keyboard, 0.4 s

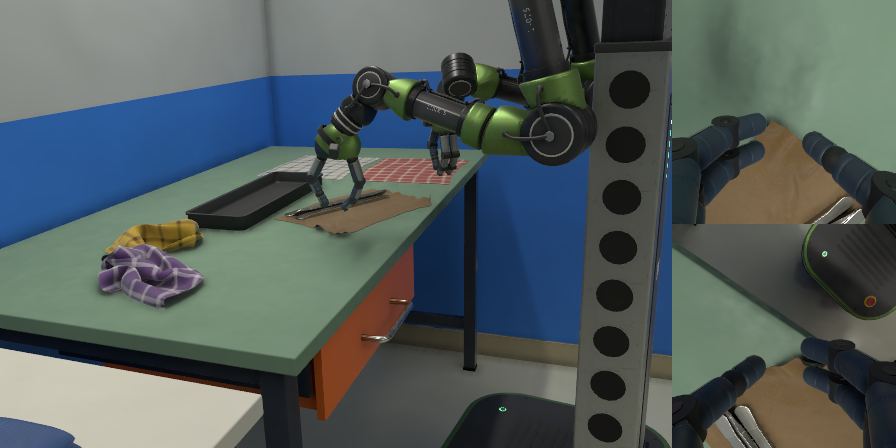R 234 322 1536, -3 100 8, 29 9 -95, 26, tips 0 -22 146, 12 21 147, -12 21 147. L -18 323 1259, -9 100 1, -98 -9 19, 26, tips 0 22 145, 12 -21 146, -12 -21 147. Base. Camera 1204, -1 28 96, 100 5 0

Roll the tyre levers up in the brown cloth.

R> a5 r1 q1 z28 thumb 0 -16 0 index 0 17 0 middle 0 17 0 L> a3 r1 w3 i1 q2 l1 x9 thumb 0 -4 0 index 0 5 0 middle 0 6 0
